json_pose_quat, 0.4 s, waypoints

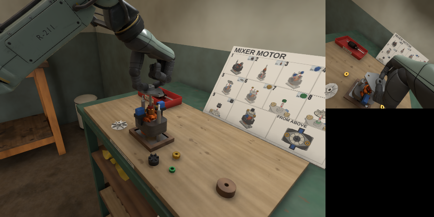R 637 116 178, 0 1 -100, 93 37 0, 7, tips 23 37 128, 24 73 131, 8 54 75, -14 51 67. Camera 524 -346 350, 27 86 -43, 96 -29 2
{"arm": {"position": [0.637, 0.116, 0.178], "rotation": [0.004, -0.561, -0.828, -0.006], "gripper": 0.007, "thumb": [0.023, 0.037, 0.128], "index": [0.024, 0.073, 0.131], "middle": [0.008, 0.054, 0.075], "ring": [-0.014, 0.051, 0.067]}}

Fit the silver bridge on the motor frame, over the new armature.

{"arm": {"position": [0.637, 0.116, 0.156], "rotation": [0.001, -0.561, -0.828, -0.008], "gripper": 0.000, "thumb": [0.024, 0.047, 0.124], "index": [0.026, 0.062, 0.126], "middle": [0.008, 0.053, 0.076], "ring": [-0.013, 0.051, 0.067]}}
